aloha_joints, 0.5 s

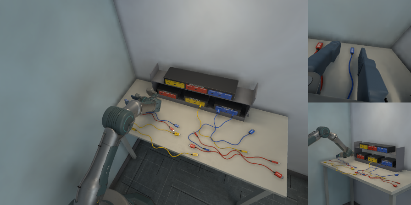R joints 3 57 79 -93 -66 -133, 753 190 56, 29 90 -33, 95 -31 -1, 50. Torso joints 26. Base. Camera 128 -377 945, 54 34 -77, 38 -91 -13
[0.051, 0.988, 1.385, -1.630, -1.156, -2.314, 0.56, 0.026, 0.000, 0.000, 0.000]

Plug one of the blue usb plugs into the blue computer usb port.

[-0.012, 1.155, 1.083, -1.784, -1.290, -2.192, 0.30, 0.026, 0.000, 0.000, 0.000]
